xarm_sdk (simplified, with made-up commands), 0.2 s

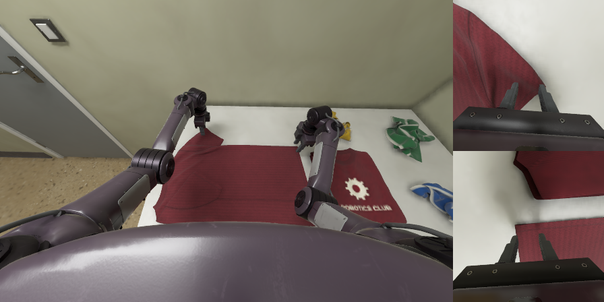R 555 -357 847, 0 0 -100, -100 1 0, 40. L 660 126 847, 0 0 -100, 100 -1 0, 39. Base. Head 0 57. Camera 127 -1 1475, 54 0 -84, 0 -100 0
right.set_servo_cartesian([554.6, -357.2, 846.6, 179.8, 0.0, -90.6])
right.set_gripper_position(307)
left.set_servo_cartesian([660.3, 126.0, 847.0, -180.0, 0.0, 89.4])
left.set_gripper_position(303)
base.move(0.0, 0.0, 0.0)
head.move(0.1, 57.4)

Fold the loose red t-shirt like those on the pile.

right.set_servo_cartesian([554.6, -356.9, 836.3, 179.8, 0.0, -90.7])
left.set_servo_cartesian([660.1, 125.7, 836.8, -180.0, 0.0, 89.4])
base.move(-0.2, -0.1, 0.0)
